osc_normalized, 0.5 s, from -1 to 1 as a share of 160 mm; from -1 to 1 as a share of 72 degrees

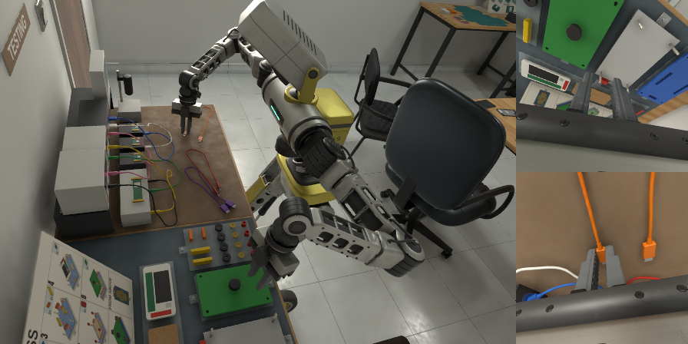R 330 -318 19, 9 21 -97, -92 40 0, 12. L 294 448 182, 25 7 -97, -26 97 0, 26. Base. Camera 523 797 902, -32 -65 -69, -94 30 15

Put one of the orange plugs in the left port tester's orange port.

[0.008, -0.003, 0.266, 0.000, -0.001, 0.323, 1.00, 0.000, 0.000, 0.000, 0.000, 0.000, 0.000, 0.52, 0.000, 0.000, 0.000]
